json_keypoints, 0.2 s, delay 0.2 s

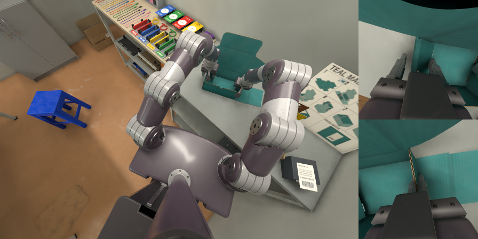R 612 -151 23, 40 1 -92, 4 -100 1, 6. L 610 65 48, 29 -5 -96, 1 -100 6, 61. Base. Camera -6 22 709, 33 14 -93, 39 -92 0
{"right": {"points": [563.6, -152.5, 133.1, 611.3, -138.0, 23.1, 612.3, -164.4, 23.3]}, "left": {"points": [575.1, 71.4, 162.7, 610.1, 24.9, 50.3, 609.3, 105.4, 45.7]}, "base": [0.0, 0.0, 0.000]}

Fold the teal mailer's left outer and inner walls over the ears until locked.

{"right": {"points": [563.8, -152.9, 128.7, 610.8, -141.0, 18.5, 611.7, -161.2, 18.5]}, "left": {"points": [588.0, 62.0, 144.5, 631.0, 37.3, 28.0, 628.4, 117.0, 37.9]}, "base": [0.0, 0.1, 0.000]}
